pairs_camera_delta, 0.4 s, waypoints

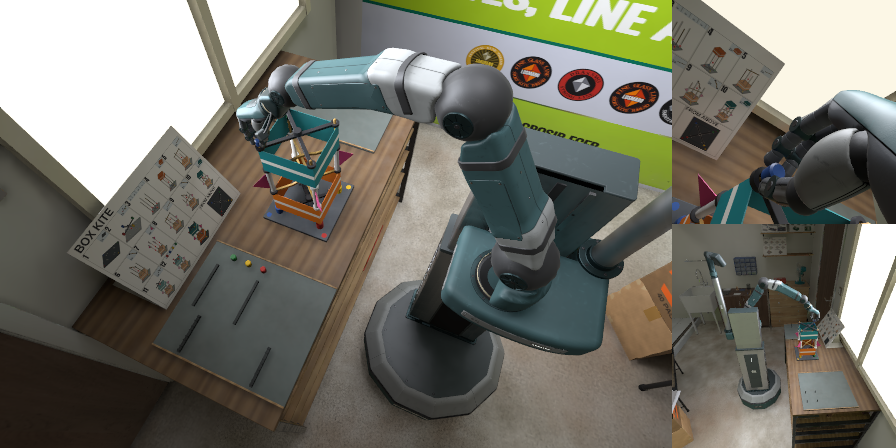R -185 -202 943, 2 50 87, -81 -50 31, 8, tips 16 36 124, 24 59 125, 6 58 125. Base. Camera 1076, -3 -48 -88

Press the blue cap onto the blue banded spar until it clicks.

position x=+0 y=+4 z=+8 grip=-8 thumb thumb_x=+1 thumb_y=+12 thumb_z=-4 index index_x=-1 index_y=-5 index_z=-1 middle middle_x=+0 middle_y=-6 middle_z=-2 | base forward=+0 left=+0 turn_left=+0.0
